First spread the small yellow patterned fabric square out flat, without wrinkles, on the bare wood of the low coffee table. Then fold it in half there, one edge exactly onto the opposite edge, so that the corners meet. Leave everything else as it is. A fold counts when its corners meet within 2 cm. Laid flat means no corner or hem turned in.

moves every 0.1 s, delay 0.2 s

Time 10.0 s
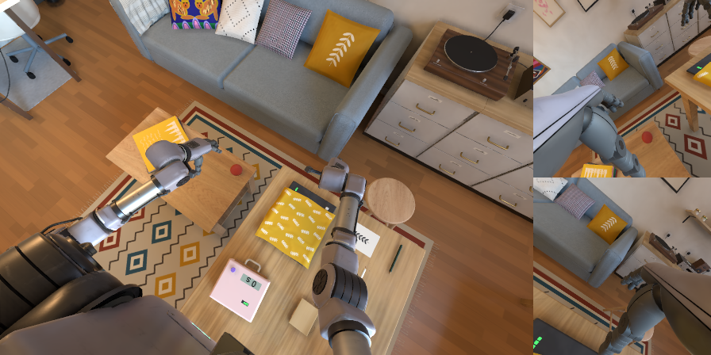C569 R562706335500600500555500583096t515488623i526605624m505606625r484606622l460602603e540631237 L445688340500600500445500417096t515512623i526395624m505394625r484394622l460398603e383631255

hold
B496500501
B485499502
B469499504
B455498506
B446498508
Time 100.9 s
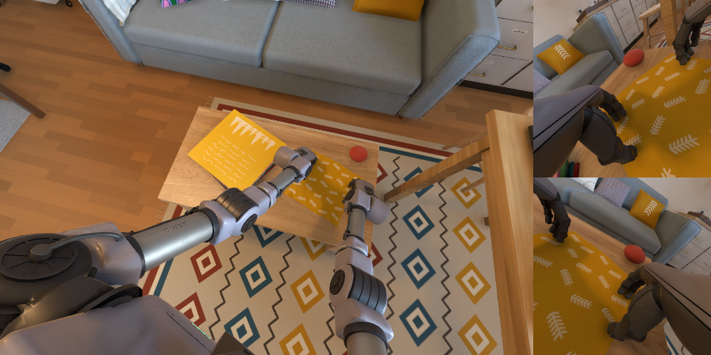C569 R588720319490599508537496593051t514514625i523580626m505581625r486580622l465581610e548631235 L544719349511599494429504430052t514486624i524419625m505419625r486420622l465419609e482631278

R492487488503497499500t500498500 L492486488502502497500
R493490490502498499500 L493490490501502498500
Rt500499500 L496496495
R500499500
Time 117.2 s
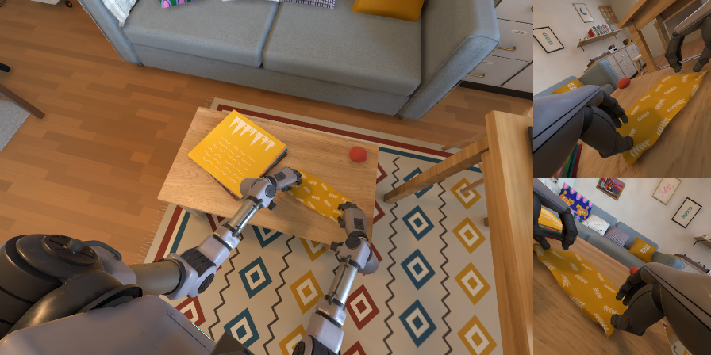C569 R575717297494593537518464592024t515527625i522566625m505566625r488566622l468567610e529651197 L529716327536593510423536447023t515472625i522434625m505434626r488434622l468434610e455651245

L500502501
Rt500499500 Lt500501500
Rt500499500
hold
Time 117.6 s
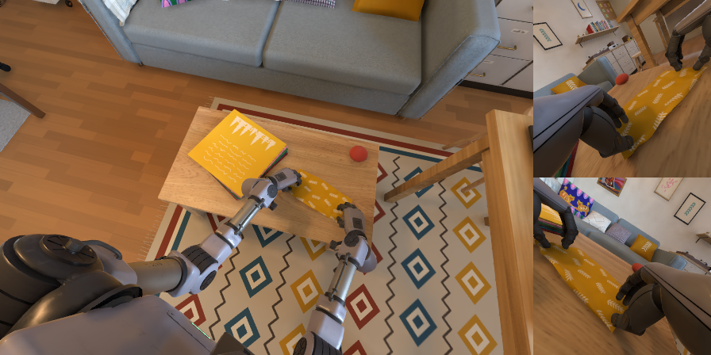C569 R575719297494593535518466592022t515529624i522566625m505566625r488566622l468567610e530651199 L529719327535593509423534446022t515471624i522434625m505434626r488434622l468434610e456650246

R499495500t500493500i500503500m500504500r500504500l499504500 L500495499500501500500t500506500i500497500m500497500r500497500l499497500
R499483500500498500500t500488500i501507500m500508500r499507500l498507500 L500484499500502500500t500510500i501493500m500493500r499493500l499493500
R499471499501496500500t500487500i501510500m500510500r499510500l498510500 L499471499500503499500t500512500i501490500m500491500r499490500l498491500
R500461495502496499500t500489500i501511500m500511500r499511500l498511500 L496461498501504499500t500510500i501489500m500489500r499489500l498490500
R501457488502496500500t500491500i501510500m500510500r499510500l498509500 L490457495501504498500t500510500i501489500m500489500r499489500l498491500
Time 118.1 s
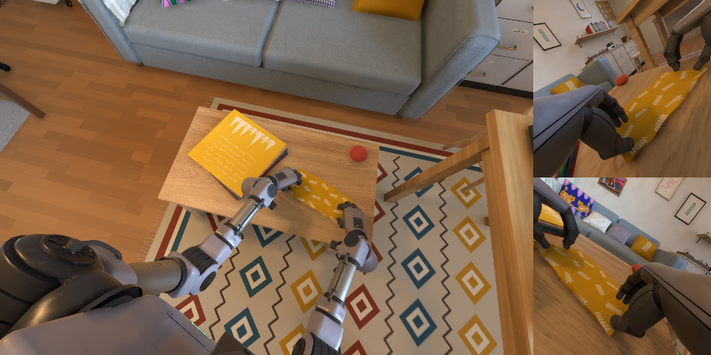C569 R574716297494593535517466592031t515523624i522569625m505569625r487570622l467570610e529651198 L529716326535593509422534447030t515476624i522431625m505431626r487431622l467430610e456651245

R500459479502497500500t500495500l499506499 L481459491501504498500l498493500
R500463471502497500500 L473463488501503498500
R499469466502497500500 L468468487501503498500i500499500
R500475467502497500500 L469475488500503498500
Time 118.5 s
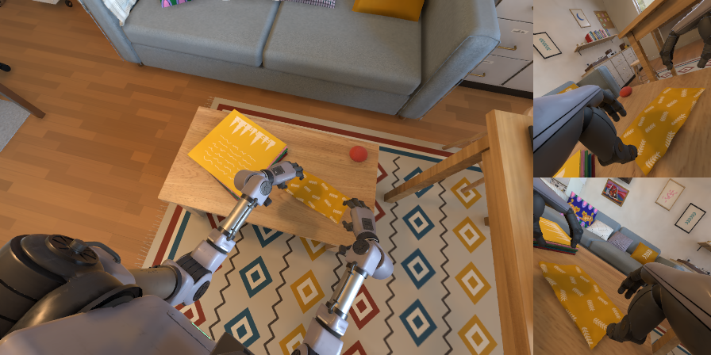C569 R575699292493592537512464592056t515511624i524582625m505582625r486582622l465582610e525652191 L525699325537592509420537452055t515488624i524418625m505418626r486418622l465418610e451651239

R501482472 L475482490
R501489481501498501500 L483489494500501499500
L492495497
R501499499 L498499500500501500500
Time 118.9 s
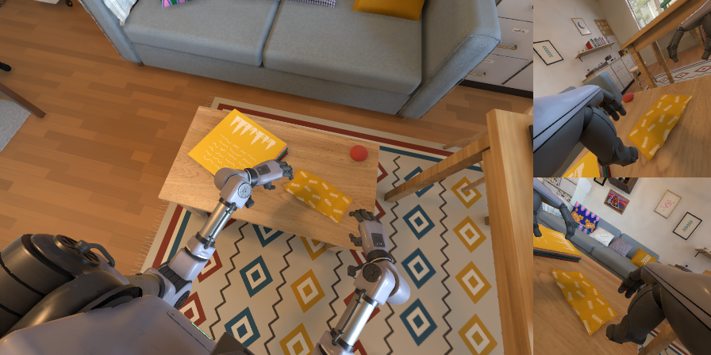C569 R575688279492592539509461592057t515511624i524583625m505583625r486583622l464583609e526652178 L513688320539592508420539455058t515490624i524417625m505417626r486417622l464417610e439652234

R501500501500500500500
R500500501
hold
hold
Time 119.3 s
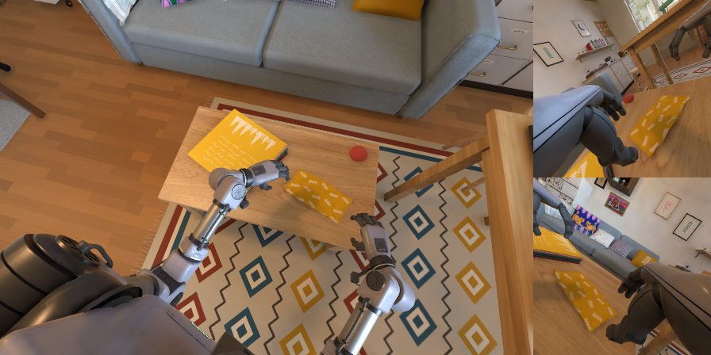C569 R575687277491591540508461592057t515511624i524583625m505583625r486583622l464583609e527652175 L511687319540591508419539456058t515490624i524417625m505417626r486417622l464417610e436652234

hold
hold
hold
hold
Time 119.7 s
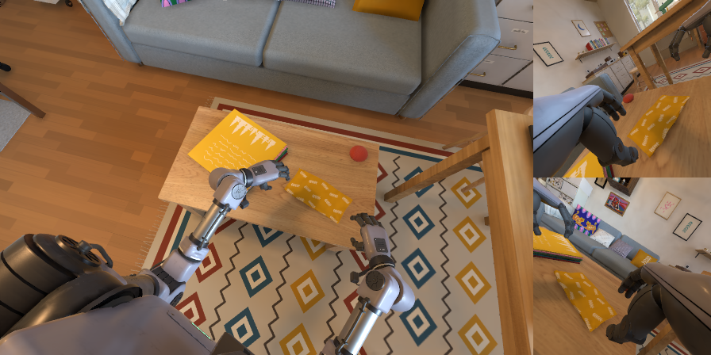C569 R575687277491591540508461592057t515511624i524583625m505583625r486583622l464583609e527652175 L511687319540591508419539456058t515490624i524417625m505417626r486417622l464417610e436652234

hold
hold
hold
hold
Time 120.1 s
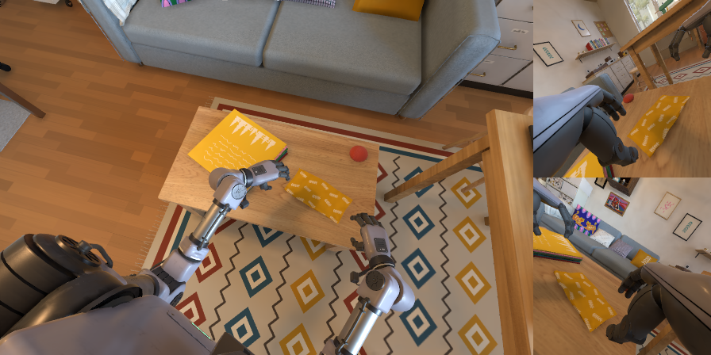C569 R575687277491591540508461592057t515511624i524583625m505583625r486583622l464583609e527652175 L511687319540591508419539456058t515490624i524417625m505417626r486417622l464417610e436652234

hold
hold
hold
hold
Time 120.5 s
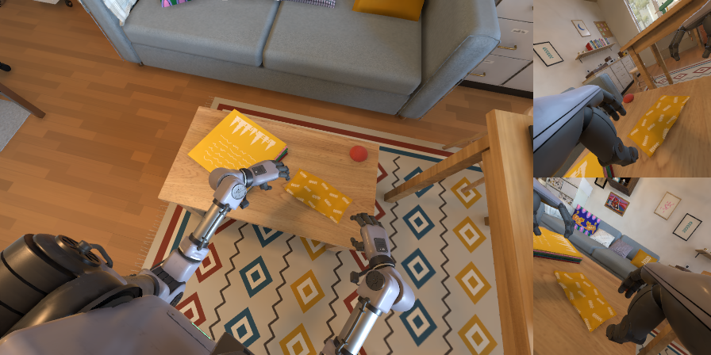C569 R575687277491591540508461592057t515511624i524583625m505583625r486583622l464583609e527652175 L511687319540591508419539456058t515490624i524417625m505417626r486417622l464417610e436652234

done
